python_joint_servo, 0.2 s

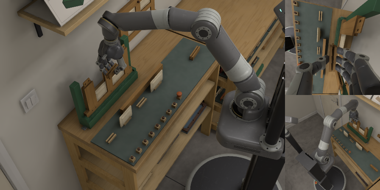R joints -1 28 1 76 -26 84 -11, 691 11 295, 9 -2 -100, 98 -18 9, 14, tips 0 -20 176, 30 18 178, 0 18 178, -30 17 178. Torso joints 778. Base. Camera 113 1133 1505, 24 -62 -75, -95 -31 -5
arm.servo_j([-0.018, 0.488, 0.015, 1.327, -0.460, 1.474, -0.201])
arm.gripper.move(0.014)
arm.move_thumb(0.000, -0.020, 0.176)
arm.move_index(0.030, 0.018, 0.178)
arm.move_middle(0.000, 0.018, 0.178)
arm.move_ring(-0.030, 0.017, 0.178)
torso.move(0.778)
base.move(0.000, 0.000, 0.000)

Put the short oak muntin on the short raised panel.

arm.servo_j([-0.050, 0.606, 0.000, 1.130, -0.493, 1.566, -0.158])
arm.gripper.move(0.000)
arm.move_thumb(0.000, 0.004, 0.165)
arm.move_index(0.030, 0.006, 0.174)
arm.move_middle(0.000, 0.005, 0.174)
arm.move_ring(-0.030, 0.005, 0.173)
